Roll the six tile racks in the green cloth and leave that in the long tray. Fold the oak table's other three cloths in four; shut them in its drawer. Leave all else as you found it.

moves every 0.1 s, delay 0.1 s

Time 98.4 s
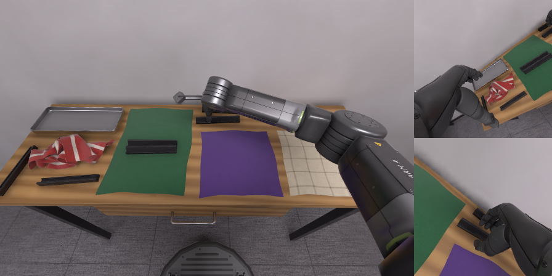C552 R503624373499600505495495600033t515523624i521571625m504571625r487571621l472573609e575577308 L393550302500600500500500400096t515512623i521394624m504394625r487393622l472396602e362557232 E500550

R522511512
R518510509
R513508506
R507504503
R503501501500500500500
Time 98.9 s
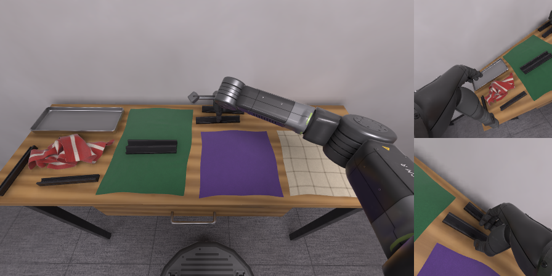C552 R510629377500600505495495600033t515523624i521571625m504571625r487571621l472573609e578579306 L393550302500600500500500400096t515512623i521394624m504394625r487393622l472396602e362557232 E500550

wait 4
R500499499
hold
hold
hold
Rt500498500i500502500m500503500r500503500l500502500 L501509501t500498501i500502501m500503500r500503500l500502501
L500521503501499500500t500492501i500508501m500508500r500509500l500506503
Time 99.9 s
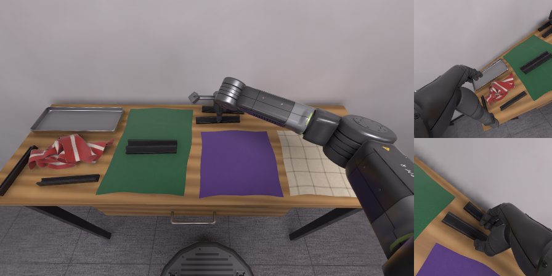C552 R510629377500600505495495600033t515523624i521571625m504571625r487571621l472574609e578579306 L393550302500600500500500400096t515512623i521394624m504394625r487393622l472396602e362557232 E500550

Rt500498500i500502500r500502500 L499537505501498500500t500489501i500511501m500512500r500512500l500508504
R501499500 L498546506501497500500t500487500i500513500m500512500r500512500
L498551507501497500500t500488500i500511500m500512500r500512500l501505502
L498550507502497500500t500488500i500511500m500512500r500512500l501507503
R501500500 L499548506502497500500t500486500i500512500m500512500r500512500l500512503e511533481
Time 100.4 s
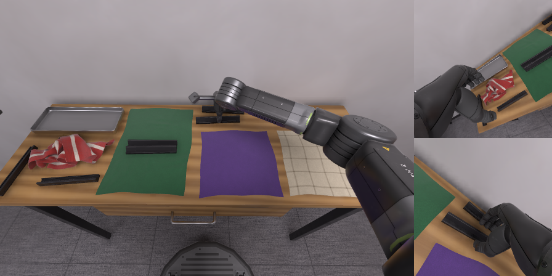C552 R510629377500600505495495600038t515521624i521573625m504574625r487574621l472575609e578579306 L392570305500600501504501400068t515495624i521412625m504411625r488412622l472405607e366574227 E500550

L499547506t500487500i500511500m500512500r500512500l500515502
R501500500 L499546505501498501500t500496500i500501500m500501500r500505500l500510500
L499544505t501483497i500509499m500505499r500505500l500507499
R501500500 L499542505501498500500t500499500i500504500m500504500l500500499
R501500500499500500500 L499540505t500500501l500502500
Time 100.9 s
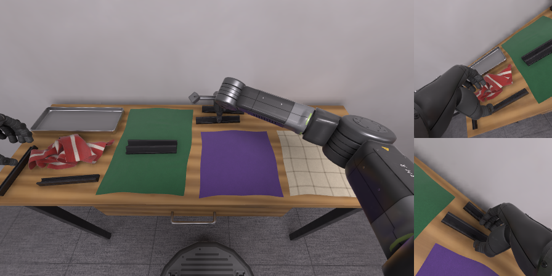C552 R510629378500600505495495600038t515521624i521573625m504574625r487574621l472575609e578579306 L391593308499600503507503400036t516476623i521426625m504423625r488425622l473423609e371586219 E500550

L499539505501499500500t500492499i500506499m500503500
R501499500 L499538504t500501500i501500500m500501500
L499537504501499500500i500499500e509512487
R501500500 L500535503
L500533503
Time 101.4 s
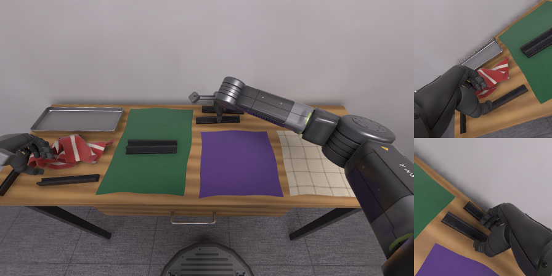C552 R510629378500600504495496600038t515521624i521573625m504574625r487574621l472575609e578579306 L390612311500600504509504400035t515478624i521428625m504427625r488426622l473424609e376592213 E500550

R501500501 L500530503i500499500
L500529502
L500527502
R501500500 L500522501
L501515501
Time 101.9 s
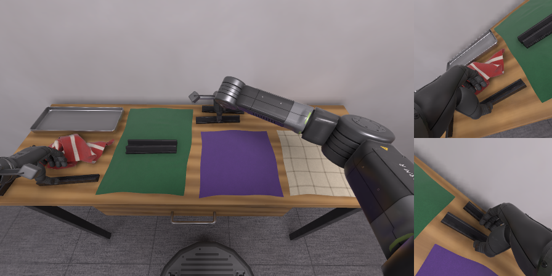C552 R510629378500600504495496600038t515521624i521573625m504574625r487574621l472575609e578579306 L389627312500600504509504401037t515479624i521427625m504427625r488426622l473424609e379596210 E500550

L501508500
hold
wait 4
L501498500
L502497500
hold
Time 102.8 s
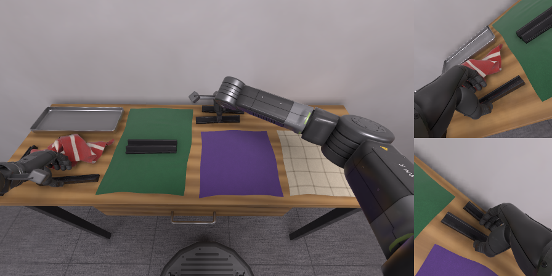C552 R510630378500600504495496600038t515521624i521573625m504574625r487574621l472575609e578579306 L389630312500600504509504401037t515479624i521427625m504427625r488426622l473424609e380597210 E500550

hold
hold
R501500499
R501501499500499500500 L500501500
R501503500 L500503500499500501500
R501504500501499500500 L500504500
